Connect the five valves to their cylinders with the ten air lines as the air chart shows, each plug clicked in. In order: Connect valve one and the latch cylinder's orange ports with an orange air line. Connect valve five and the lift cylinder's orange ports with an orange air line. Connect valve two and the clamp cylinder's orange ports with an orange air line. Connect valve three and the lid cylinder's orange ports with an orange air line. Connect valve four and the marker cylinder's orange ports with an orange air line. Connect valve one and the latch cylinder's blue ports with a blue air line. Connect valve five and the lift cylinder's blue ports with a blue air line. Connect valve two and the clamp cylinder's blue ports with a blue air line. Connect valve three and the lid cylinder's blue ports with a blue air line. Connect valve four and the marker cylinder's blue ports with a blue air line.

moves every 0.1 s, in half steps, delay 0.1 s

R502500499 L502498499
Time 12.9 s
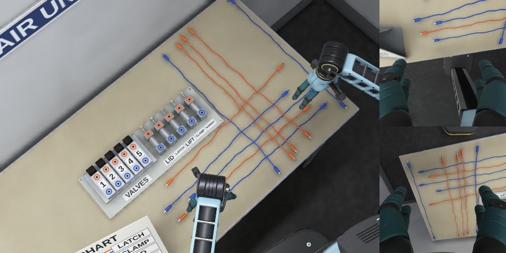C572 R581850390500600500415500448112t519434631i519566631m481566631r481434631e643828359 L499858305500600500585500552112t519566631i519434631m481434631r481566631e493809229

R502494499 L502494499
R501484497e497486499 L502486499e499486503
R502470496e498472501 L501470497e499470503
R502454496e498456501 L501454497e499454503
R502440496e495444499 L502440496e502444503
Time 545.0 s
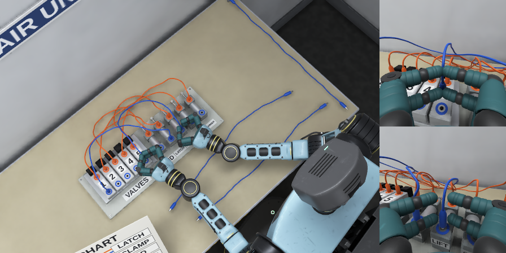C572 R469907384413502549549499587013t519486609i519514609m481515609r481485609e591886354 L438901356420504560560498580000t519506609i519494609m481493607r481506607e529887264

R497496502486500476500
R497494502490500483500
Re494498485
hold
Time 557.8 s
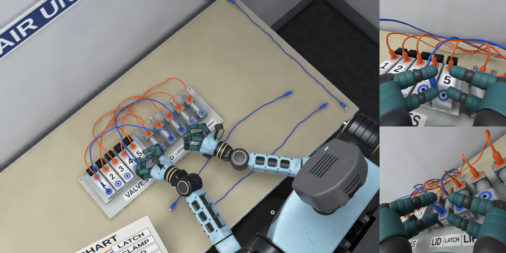C572 R476905378414507551542567561013t519485609i519515609m481514609r481485609e598888337 L437906355421532553555498583017t519517610i519484609m481485609r481514609e521888261

L482500492496476465500
L482500492495476464500t500499500
L483500491496478465500i500501500
R502498499 L486500492497480467500
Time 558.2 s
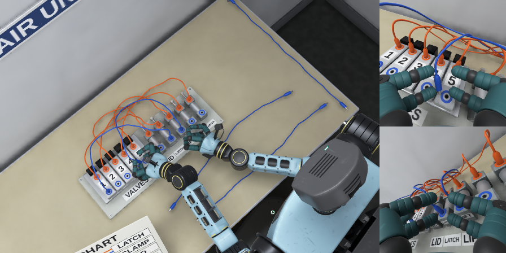C572 R476905378414507551542567561013t519485609i519515609m481514609r481485609e598888337 L434907354423548542543490590021t519519610i519481609m481483609r481517609e519886267

L489500493497484474500
L493500495498488480500
hold
hold
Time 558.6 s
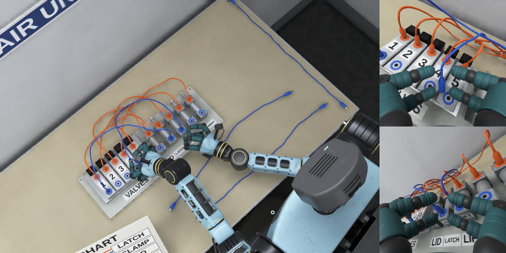C572 R476905378414507551542567561013t519485609i519515609m481514609r481485609e598888337 L432907352428560534532486594019t519518610i519482609m481482609r481517609e517885273

hold
hold
Lt500499499i500502499m500501499r500498499
L498500501499500498500t500497498i500504498m500504498r500496498
L497502502497500495500t500498499i500502499m500502499r500498499
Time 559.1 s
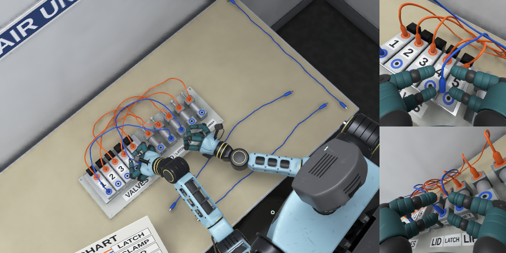C572 R476905378414507551542567561013t519485609i519515609m481514609r481485609e598888337 L432907352429562533530485594019t519518610i519482609m481483609r481517609e517884274

L492504502496502493500t500497498i500503498m500504498r500497498
L489508504494502490500t500500501i500500501m500500501r500501501
L486510504493504488500
L487508505495504487500
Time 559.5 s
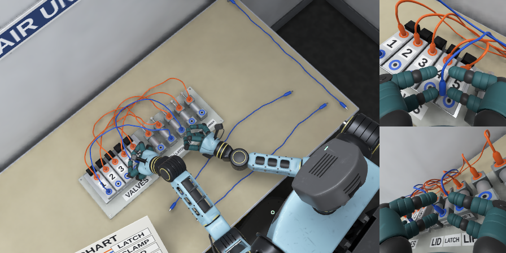C572 R476905378414507551542567561013t519485609i519515609m481514609r481485609e598888337 L430909353432566532530486594014t519515608i519485608m481486608r481515608e515883275

L489508504496502489500
L492506502497502490500
hold
L498500501
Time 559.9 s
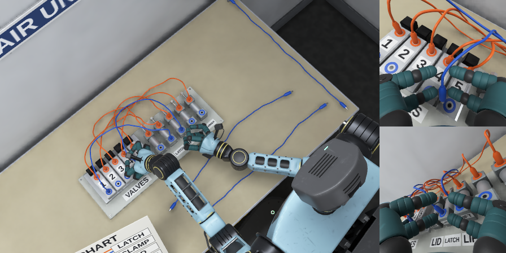C572 R476905378414507551542567561013t519485609i519515609m481514609r481485609e598888337 L428910354437571531531486594015t519516609i519485609m481485609r481516609e512882278

L500500500499500498500
hold
hold
hold
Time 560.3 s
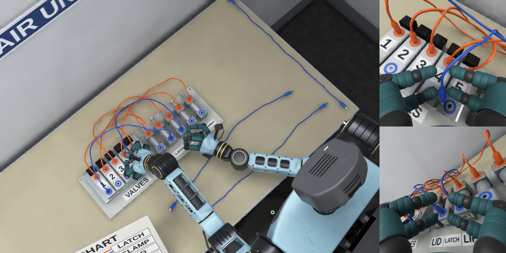C572 R476905378414507551542567561013t519485609i519515609m481514609r481485609e598888337 L428911354437572531531487594015t519516609i519485609m481485609r481516609e511881278

Lt500495500i500505500m500505500r500495500
hold
L502500499t500495500i500505500m500505500r500495500
Lt500495500i500505500m500499500r500501500
Lt500495500i500505500r500501500
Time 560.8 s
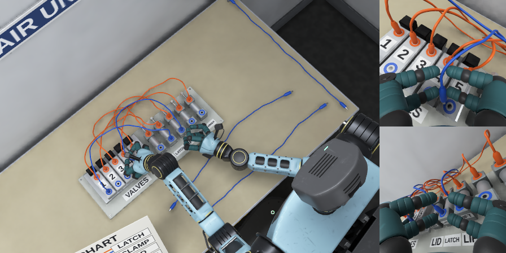C572 R476905378414507551542567561013t519485609i519515609m481514609r481485609e598888337 L428911354437572531531487594006t519511609i519489609m481488610r481513610e511881279

Lt500495500i500505500r500500499
Lt500494499i500506499
Lt500497497i500504497m500504498r500496498
Lt500495495i500508494m500508496r500492496
